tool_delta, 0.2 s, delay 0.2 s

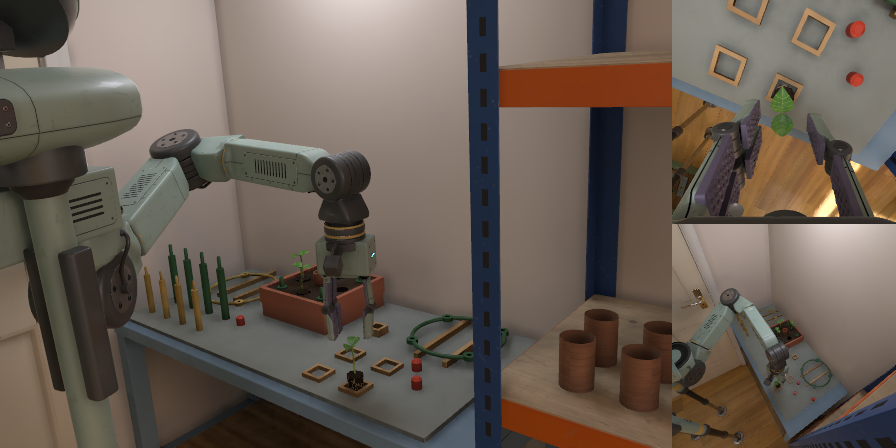R -6 420 951, 0 100 0, 96 0 -29, 42. Base. Camera 543, -2 25 97, 100 7 0

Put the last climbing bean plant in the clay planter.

R501500531 B500500500
